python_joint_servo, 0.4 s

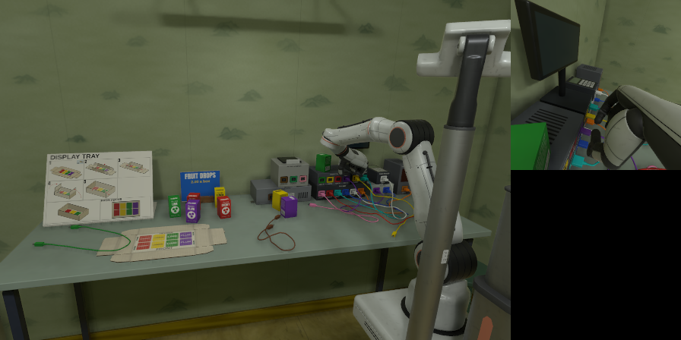R joints -7 23 83 -75 80 103, 757 -90 955, 42 -13 -90, -6 -99 12, 3, tips 22 49 154, 25 86 157, 9 62 96, -14 58 83, -31 56 75. Torso joints 344. Base. Camera -563 670 1391, 94 -21 -27, -21 -98 1
arm.servo_j([-0.130, 0.410, 1.443, -1.313, 1.400, 1.806])
arm.gripper.move(0.003)
arm.move_thumb(0.022, 0.049, 0.154)
arm.move_index(0.025, 0.086, 0.157)
arm.move_middle(0.009, 0.062, 0.096)
arm.move_ring(-0.014, 0.058, 0.083)
arm.move_little(-0.031, 0.056, 0.075)
torso.move(0.344)
base.move(0.000, 0.000, 0.000)

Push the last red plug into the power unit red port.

arm.servo_j([-0.092, 0.314, 1.515, -1.173, 1.328, 1.759])
arm.move_thumb(0.024, 0.049, 0.154)
arm.move_index(0.025, 0.085, 0.156)
arm.move_middle(0.009, 0.061, 0.104)
arm.move_ring(-0.014, 0.058, 0.090)
arm.move_little(-0.030, 0.056, 0.080)
